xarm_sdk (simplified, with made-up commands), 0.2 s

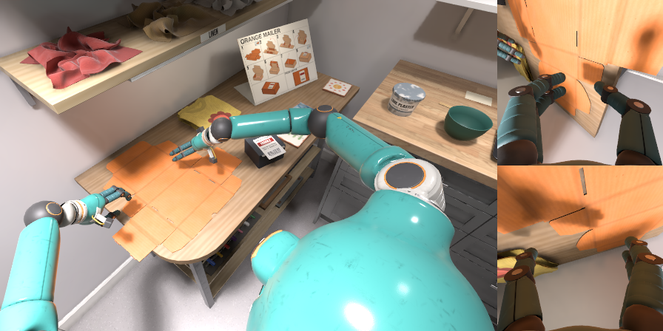R 689 -165 870, 65 13 -75, 4 98 21, 126, tips 0 -75 146, 12 74 147, -12 74 147. L 647 141 875, 24 -62 -75, -8 75 -65, 42, tips 0 30 145, 12 -29 146, -12 -29 146. Base. Camera 61 188 1582, 45 -47 -76, -71 -70 2
right.set_servo_cartesian([688.7, -164.7, 870.2, 164.5, 39.2, 167.7])
right.set_gripper_position(850)
right.move_thumb(0.0, -74.9, 145.6)
right.move_index(11.5, 73.6, 146.7)
right.move_middle(-11.5, 73.6, 146.7)
left.set_servo_cartesian([647.2, 140.9, 875.2, -138.8, 7.4, -167.5])
left.set_gripper_position(283)
left.move_thumb(0.0, 29.9, 144.8)
left.move_index(11.5, -29.2, 146.0)
left.move_middle(-11.5, -29.2, 146.0)
base.move(0.0, 0.0, 0.0)

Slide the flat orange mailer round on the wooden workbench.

right.set_servo_cartesian([688.8, -162.1, 862.6, 164.5, 39.2, 168.0])
left.set_servo_cartesian([646.9, 138.7, 867.4, -138.8, 7.4, -167.5])
left.set_gripper_position(321)
left.move_thumb(0.0, 33.0, 145.2)
left.move_index(11.5, -31.9, 146.3)
left.move_middle(-11.5, -31.9, 146.3)
